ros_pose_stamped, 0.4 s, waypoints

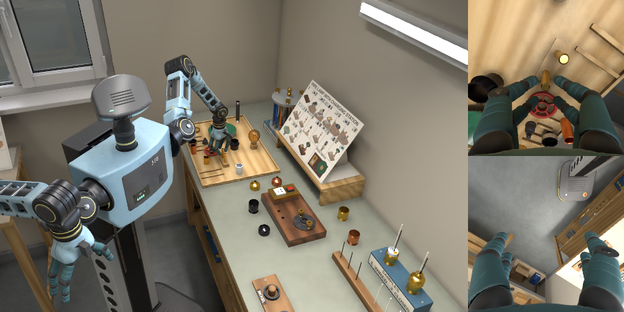R 270 -388 425, 0 0 -100, 0 100 0, 112, tips 19 -66 131, 19 66 131, -19 66 131, -19 -66 131. L 5 603 65, 0 0 -100, -20 -98 0, 23, tips 19 20 131, 19 -20 131, -19 -19 131, -19 19 131. Base. Camera 854 -699 1175, -41 69 -59, 86 51 0
right_pose: {position: {x: 0.2697, y: -0.3884, z: 0.4250}, orientation: {x: 0.000, y: -1.000, z: 0.000, w: 0.000}}
right_gripper: {position: 0.1117}
right_thumb: {thumb_x: 0.0186, thumb_y: -0.0659, thumb_z: 0.1312}
right_index: {index_x: 0.0186, index_y: 0.0657, index_z: 0.1312}
right_middle: {middle_x: -0.0186, middle_y: 0.0657, middle_z: 0.1312}
right_ring: {ring_x: -0.0186, ring_y: -0.0657, ring_z: 0.1312}
left_pose: {position: {x: 0.0047, y: 0.6026, z: 0.0649}, orientation: {x: -0.995, y: 0.101, z: 0.000, w: 0.002}}
left_gripper: {position: 0.0230}
left_thumb: {thumb_x: 0.0187, thumb_y: 0.0195, thumb_z: 0.1313}
left_index: {index_x: 0.0186, index_y: -0.0197, index_z: 0.1311}
left_middle: {middle_x: -0.0186, middle_y: -0.0191, middle_z: 0.1309}
left_ring: {ring_x: -0.0186, ring_y: 0.0194, ring_z: 0.1309}
base: {forward: 0.0000, left: 0.0000, turn_left: 0.000}

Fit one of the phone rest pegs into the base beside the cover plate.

right_pose: {position: {x: 0.2696, y: -0.3886, z: 0.4250}, orientation: {x: 0.000, y: -1.000, z: 0.000, w: 0.000}}
left_pose: {position: {x: 0.0050, y: 0.6019, z: 0.0634}, orientation: {x: -0.995, y: 0.101, z: 0.001, w: 0.003}}
left_gripper: {position: 0.0170}
left_thumb: {thumb_x: 0.0187, thumb_y: 0.0135, thumb_z: 0.1313}
left_index: {index_x: 0.0186, index_y: -0.0149, index_z: 0.1312}
left_middle: {middle_x: -0.0186, middle_y: -0.0150, middle_z: 0.1309}
left_ring: {ring_x: -0.0186, ring_y: 0.0145, ring_z: 0.1309}
